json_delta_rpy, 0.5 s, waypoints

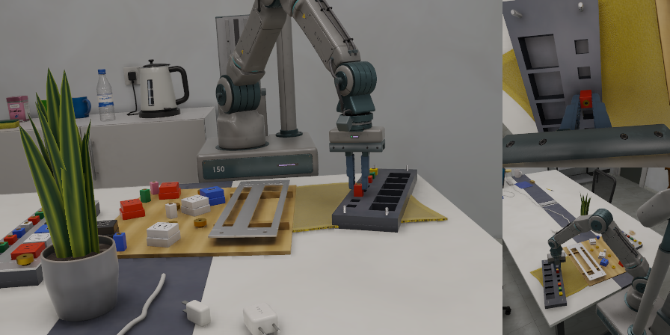R 534 272 56, 1 1 -100, -35 -94 -1, 17. Base. Camera 1643 87 355, -97 -4 -22, -3 100 -7

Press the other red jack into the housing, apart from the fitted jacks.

{"arm": {"position": {"x": 0.0, "y": 0.1, "z": -20.9}, "grip": 0.00}, "base": {"forward": -0.2, "left": 0.0, "turn_left": 0.0}}
